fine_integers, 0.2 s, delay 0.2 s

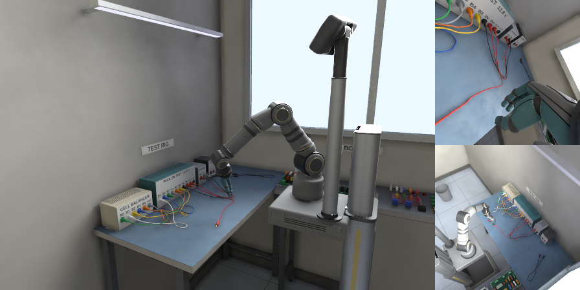R 387 131 119, -23 -8 -97, 43 -90 -3, 19, tips 13 23 104, 18 55 105, 4 55 105. Base. Camera -205 1209 625, 50 -84 -22, -86 -51 -2
38743,13080,11928,30120,6903,-3793,1927,1284,2327,10430,1786,5493,10529,357,5534,10486,0,0,0

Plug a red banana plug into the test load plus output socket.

39594,14638,11861,27806,13166,-2716,1954,1273,2343,10429,1789,5486,10530,355,5527,10489,16,1,0
